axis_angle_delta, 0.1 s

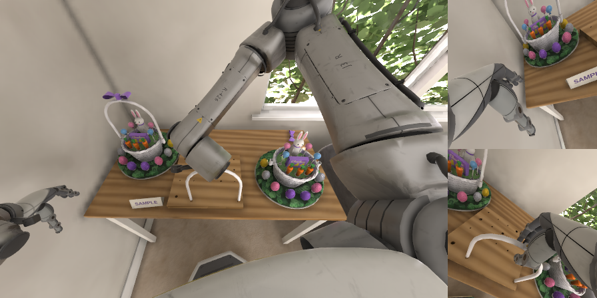R 435 -70 251, 0 0 -100, 95 -31 0, 27, tips 15 28 134, 25 71 136, 7 70 136, -11 71 131. L 465 442 185, 0 0 -100, -100 0 0, 104, tips 9 10 133, 25 -112 135, 6 -113 135, -11 -113 131. Base. Head -17 49. Camera 129 -21 720, 63 -20 -75, -29 -96 0

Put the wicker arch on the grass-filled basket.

right position: 0.0 0.0 0.0; gripper: 1.8; thumb: 0.1 0.4 0.0; index: 0.0 -0.6 0.0; middle: 0.0 -0.5 0.0; ring: 0.0 -0.5 0.0
left position: 0.0 0.0 0.0
base: 0.0 0.0 0.0
head: 0.2 0.0
